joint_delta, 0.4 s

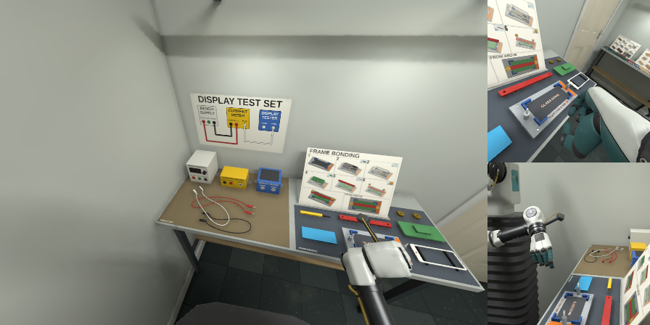R joints -10 22 119 -18 -87 83, 376 -411 116, 28 -2 -96, 29 -95 11, 5, tips 18 32 106, 18 61 108, 6 43 74, -10 40 66, -21 39 60. Torso joints 455. Base. Head 8 39. Camera 74 7 717, 77 11 -63, 14 -99 0

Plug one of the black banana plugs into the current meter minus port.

R501498500499500499500t500500500i500500500m500500500r500500500l500500500 B498505552
